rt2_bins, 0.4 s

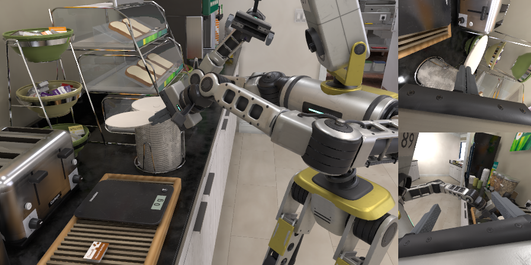R 177 -216 439, 73 68 -7, 64 -66 38, 110. L 461 -257 234, 38 -76 -53, 27 -46 85, 0. Camera 845 492 562, -53 -75 -40, -82 58 -1

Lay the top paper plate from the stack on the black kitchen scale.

0 128 128 128 128 128 128 0 166 169 66 125 131 155 255
